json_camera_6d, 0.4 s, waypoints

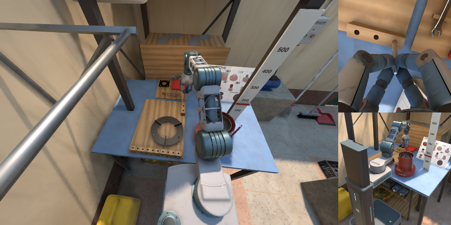R 127 -170 911, 0 61 79, 60 -63 48, 9, tips 0 -13 158, 15 0 158, 0 15 158, -14 0 158. Base. Head 7 53. Camera 794, 0 -61 -79
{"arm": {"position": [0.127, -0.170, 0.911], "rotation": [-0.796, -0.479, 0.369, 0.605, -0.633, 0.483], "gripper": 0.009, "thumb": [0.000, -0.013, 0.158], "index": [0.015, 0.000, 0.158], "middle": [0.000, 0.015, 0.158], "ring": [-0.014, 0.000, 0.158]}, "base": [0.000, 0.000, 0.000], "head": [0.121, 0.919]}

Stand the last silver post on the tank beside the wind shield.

{"arm": {"position": [0.128, -0.187, 0.887], "rotation": [-0.786, -0.490, 0.378, 0.619, -0.625, 0.477], "gripper": 0.000, "thumb": [0.000, -0.001, 0.153], "index": [-0.001, 0.000, 0.149], "middle": [0.000, -0.003, 0.150], "ring": [0.000, 0.000, 0.150]}, "base": [0.000, 0.000, 0.000], "head": [0.121, 0.919]}
